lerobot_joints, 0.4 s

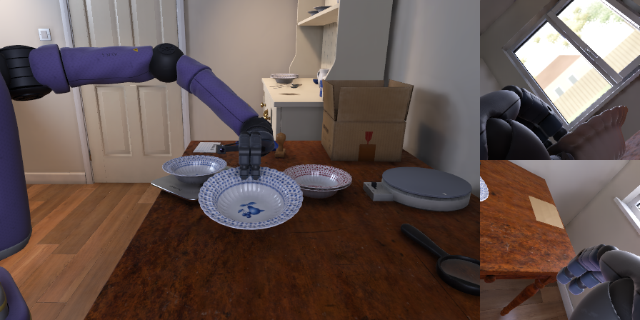R joints 141 1 -84 105 -89 96 -75, 407 74 291, 0 0 -100, 100 0 0, 83, tips 17 -11 104, 26 92 107, 7 92 107. L joints -58 112 34 69 45 61 52, 616 454 125, 56 -57 -59, -42 42 -81, 0, tips 17 -37 102, 26 -49 106, 7 -49 106. Torso joints 192. Camera 1003 59 331, -69 66 -31, 69 72 0
{"right_j1.pos": 140.6, "right_j2.pos": 0.7, "right_j3.pos": -83.7, "right_j4.pos": 105.4, "right_j5.pos": -88.6, "right_j6.pos": 96.1, "right_j7.pos": -75.3, "right_grip.pos": 100, "right_thumb_x.pos": 16.7, "right_thumb_y.pos": -10.8, "right_thumb_z.pos": 104.2, "right_index_x.pos": 26.3, "right_index_y.pos": 91.7, "right_index_z.pos": 106.6, "right_middle_x.pos": 7.2, "right_middle_y.pos": 91.7, "right_middle_z.pos": 106.6, "left_j1.pos": -58.0, "left_j2.pos": 111.6, "left_j3.pos": 34.3, "left_j4.pos": 69.1, "left_j5.pos": 44.6, "left_j6.pos": 61.2, "left_j7.pos": 51.7, "left_grip.pos": 0, "left_thumb_x.pos": 17.2, "left_thumb_y.pos": -36.8, "left_thumb_z.pos": 102.3, "left_index_x.pos": 26.3, "left_index_y.pos": -49.5, "left_index_z.pos": 105.8, "left_middle_x.pos": 7.2, "left_middle_y.pos": -49.5, "left_middle_z.pos": 105.8, "t1.pos": 192.3}

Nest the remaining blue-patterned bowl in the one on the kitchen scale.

{"right_j1.pos": 140.6, "right_j2.pos": 0.7, "right_j3.pos": -83.7, "right_j4.pos": 105.4, "right_j5.pos": -88.6, "right_j6.pos": 96.1, "right_j7.pos": -75.2, "right_grip.pos": 100, "right_thumb_x.pos": 16.7, "right_thumb_y.pos": -10.8, "right_thumb_z.pos": 104.2, "right_index_x.pos": 26.3, "right_index_y.pos": 91.7, "right_index_z.pos": 106.6, "right_middle_x.pos": 7.2, "right_middle_y.pos": 91.7, "right_middle_z.pos": 106.6, "left_j1.pos": -46.9, "left_j2.pos": 99.2, "left_j3.pos": 30.8, "left_j4.pos": 81.9, "left_j5.pos": 37.4, "left_j6.pos": 51.7, "left_j7.pos": 51.0, "left_grip.pos": 0, "left_thumb_x.pos": 19.3, "left_thumb_y.pos": -57.0, "left_thumb_z.pos": 92.2, "left_index_x.pos": 26.3, "left_index_y.pos": -27.7, "left_index_z.pos": 91.6, "left_middle_x.pos": 7.2, "left_middle_y.pos": -36.7, "left_middle_z.pos": 98.9, "t1.pos": 192.4}
